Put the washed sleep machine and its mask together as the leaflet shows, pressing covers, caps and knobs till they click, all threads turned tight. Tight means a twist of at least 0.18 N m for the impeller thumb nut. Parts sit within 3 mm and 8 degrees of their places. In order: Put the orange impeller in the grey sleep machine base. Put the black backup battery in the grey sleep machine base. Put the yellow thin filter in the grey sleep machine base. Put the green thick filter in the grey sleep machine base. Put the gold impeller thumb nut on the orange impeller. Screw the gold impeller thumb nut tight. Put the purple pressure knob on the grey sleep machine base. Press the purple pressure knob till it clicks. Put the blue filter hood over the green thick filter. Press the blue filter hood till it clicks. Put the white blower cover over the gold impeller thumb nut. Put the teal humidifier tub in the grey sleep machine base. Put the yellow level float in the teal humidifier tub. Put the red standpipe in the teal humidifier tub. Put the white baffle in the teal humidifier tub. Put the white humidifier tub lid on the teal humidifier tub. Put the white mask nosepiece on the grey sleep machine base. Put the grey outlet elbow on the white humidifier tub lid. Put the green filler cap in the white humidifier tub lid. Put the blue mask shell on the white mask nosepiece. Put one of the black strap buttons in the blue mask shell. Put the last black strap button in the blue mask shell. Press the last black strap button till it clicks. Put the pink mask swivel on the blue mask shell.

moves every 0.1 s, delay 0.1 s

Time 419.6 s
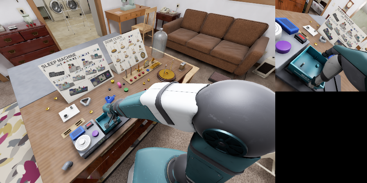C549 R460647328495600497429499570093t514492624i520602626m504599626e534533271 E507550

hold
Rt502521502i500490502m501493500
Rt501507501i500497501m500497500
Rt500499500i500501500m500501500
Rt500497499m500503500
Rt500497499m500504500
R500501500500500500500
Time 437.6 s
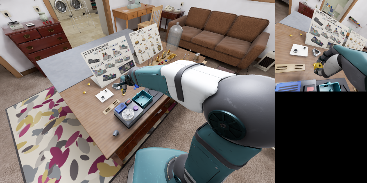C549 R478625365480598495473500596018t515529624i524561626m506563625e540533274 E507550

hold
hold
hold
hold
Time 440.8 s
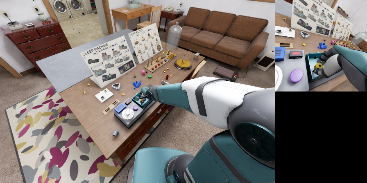C549 R508642357480598498494501600018t515529624i523561625m506563625e545532267 E507550

R500508499
R500506500
R500505500
hold
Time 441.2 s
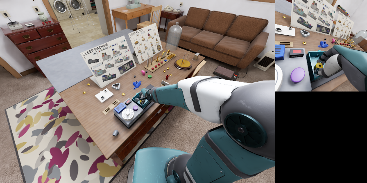C549 R508645357479598498495501600018t515529624i523561625m506564625e544532270 E507550

hold
R500500500
R500502500
R500503500
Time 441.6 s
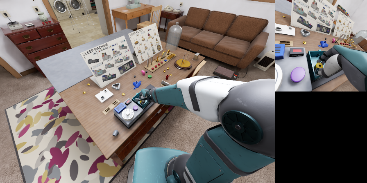C549 R508646357479598498495501600018t515529624i523561625m506564625e544532271 E507550

R500505500
R500506500
R500506500
R500505500
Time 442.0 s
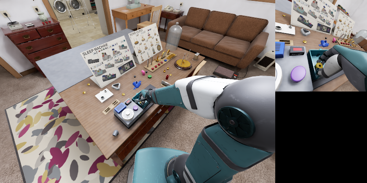C549 R508648357479598498495501600018t515529624i523561625m506564625e543533272 E507550

hold
hold
Rt501511497i499492498m500496499
Rt500504499i500497499m500499499
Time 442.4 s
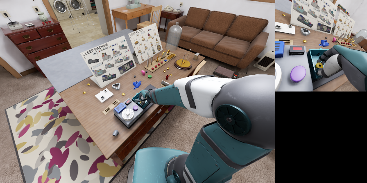C549 R508649357479598497495502600018t516530624i523561625m506563625e543533273 E507550

Rt500499500i500501500m500501500
Rt500497500i500503500m500503500
Rt500495500i499505500m500505500
hold
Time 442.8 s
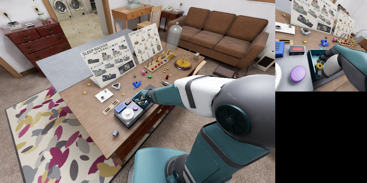C549 R508649357479598497495502600021t516528624i523563625m506566625e543533273 E507550

Rt500495500m500502500
Ri500501500
Rt500496500
R501501499
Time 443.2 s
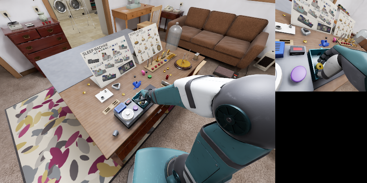C549 R508649357479598497495502600027t516525624i523567625m506569625e543533273 E507550

R501499499t500496500
R501494500
R501487500
R501482500500500500500
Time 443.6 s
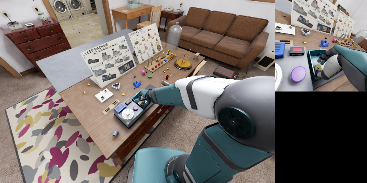C549 R508647357479598497495502600029t515524624i523567625m506569625e543533272 E507550

R500479500t501498501
R500482500
R500486500t500501500i501502500
R500493500t500503500
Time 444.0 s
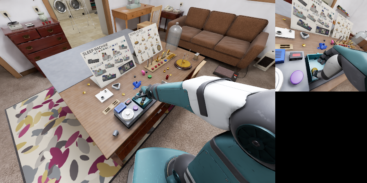C549 R508639357479598497495502600031t516521625i523567625m506569625e546532266 E507550

R500498500
Rm500501500
Rt499501500
R501500501t499499500i500502500m500502501
R502499507500501500500
R505497514500502500500m500501500
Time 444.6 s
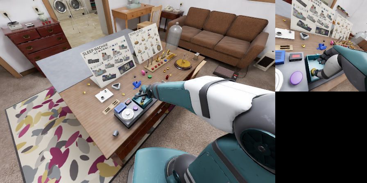C549 R508638357479598497495502600030t515524624i524569625m506570625e546532264 E507550

R510495525500504500500
R515493536500506500500
R521493544500507500500
R526492547501508500500
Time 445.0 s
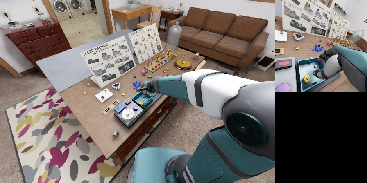C549 R511636367479598498501502600032t515523625i524571625m506570625e545532271 E507550

R530491548501508500500
R534492548501509500500
R536495547501509500500
R538498544501508499500
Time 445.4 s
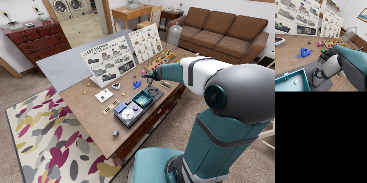C549 R523632388479598501514502599032t515523625i524571625m506571625e544535284 E507550

R539503541501507499500
R541508539501508499500
R542511538501508500500
R544512537501508500500
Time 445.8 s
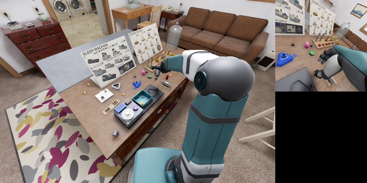C549 R539634406480598503525502597032t515523625i524571625m506571625e547540297 E507550

R546512535501507499500
R547512533502507499500
R545511529502507500500
R541510524501506500500
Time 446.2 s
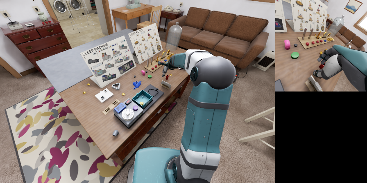C549 R557639421481598506535501594032t515523625i524571625m506571625e553549311 E507550

R532507518501505500500
R522505511501503500500
R511502505
R505501501
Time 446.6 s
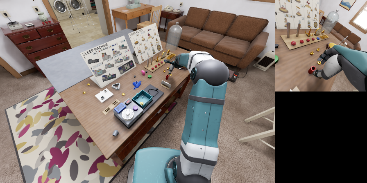C549 R570642429481598508542501591032t515523625i524571625m506571625e558555318 E507550

hold
R501500499500500500500
hold
R500499500
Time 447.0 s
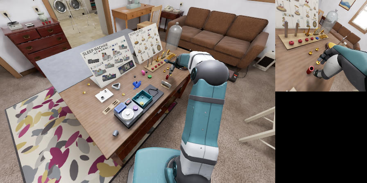C549 R571642430482598508542500591032t515523625i524571625m506571625e558556318 E507550

hold
hold
hold
R498504501
R495509502500499500500
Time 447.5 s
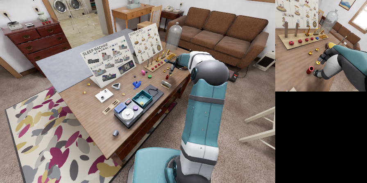C549 R571642430482598508542500591032t515523625i524571625m506571625e558556318 E507550

R493515503
R492519503500499500500
R494519502500499500500
R496516501
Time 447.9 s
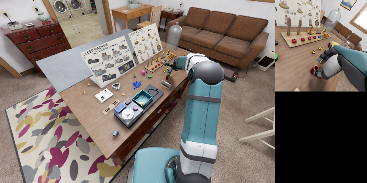C549 R568649431481598508541500591032t515523625i524571625m506571625e557558321 E507550

R498511500
R500507500
hold
R500501500
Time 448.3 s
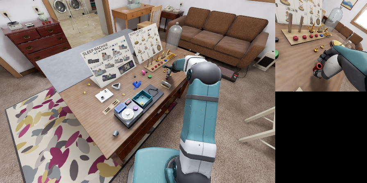C549 R568653431481598508541500591032t515523625i524571625m506571625e557560323 E507550

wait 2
Rt500506500i500495500m500495500
hold
Ri500495500
Rt500505500i500495500m500495500
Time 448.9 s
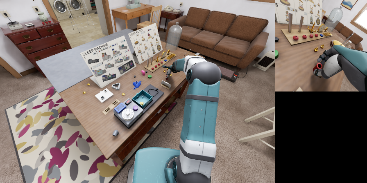C549 R568653431481598508541500591025t515527625i524567625m506567625e557560323 E507550

Rt500504500i500495500
Rt500504500i500495500m500495500
Rt500500499i500495500m501500500
Rm500501500
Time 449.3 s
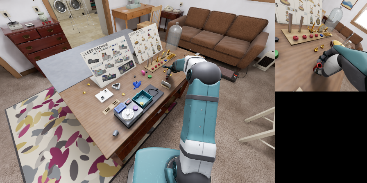C549 R568653431481598508541500591016t515531625i524562626m506563625e557560323 E507550

Rt500507498i499498499m500497499
Rt501514497i499496498m500494498
Rt501511498i499498499m500495499
Rt501510497i499496498m500495498
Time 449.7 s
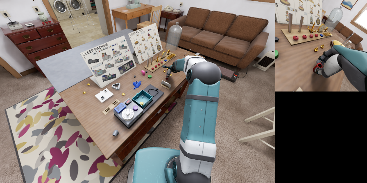C549 R568653431481598508541500591014t515532624i524560625m506562625e557560323 E507550

Rt501510497i499495498m499494497
hold
Rt500511497
hold
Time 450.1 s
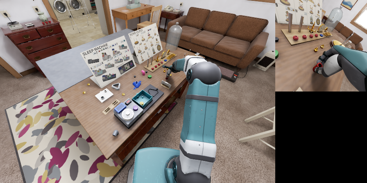C549 R568653431481598508541500591013t516533624i524560625m506562625e557560323 E507550

R500497500t500512497
R500493500i499494499
R500483500t500512496m500494498
R500473499i499494498
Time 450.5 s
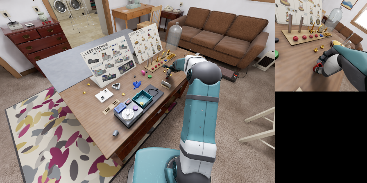C549 R568652431481598508541500591013t516533624i524560625m506562625e557560322 E507550

R500464497t500513496m500493498
R499460492m500493497
R497464481i499494498
R495473468m500492497
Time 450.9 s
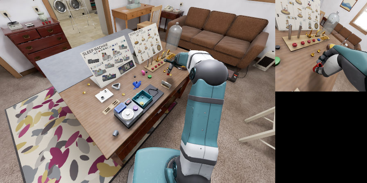C549 R568638429481598508541500591013t515533624i524560625m506562625e557554316 E507550

R493485456t501514495i499493498
R491495447
R491499443
R490500442499499500500
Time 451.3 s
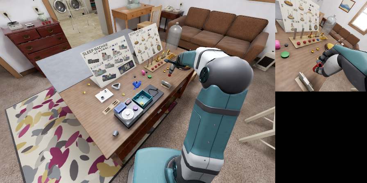C549 R565631412481598509541500591012t515534624i524560625m506562625e554542300 E507550

R489503445497497498500
R488505450495493496500
R486508459492487493500
R484510467489481490500
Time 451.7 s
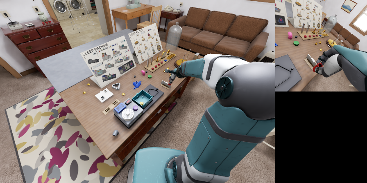C549 R561631388484599505536501593012t515534624i524560625m506562625e551535282 E507550

R484512473487476488500
R484511476486472487500
R484510477486471488500
R484509477487470489500
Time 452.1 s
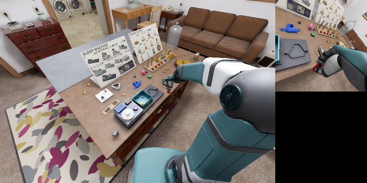C549 R555636375503599486504514599012t515534624i524560625m506562625e549534278 E507550

R486508477487470490500
R487506478487470491500
R488504478487469492500
R489503478488468492500
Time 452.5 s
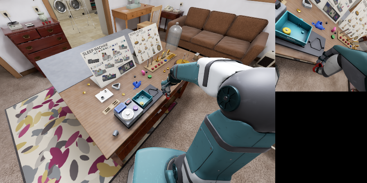C549 R551639364527593475465534587012t515534624i524560625m506562625e548534279 E507550

R490502478488468494500
R490502479488469495500
R491501480488469496500
R492499480488468496500
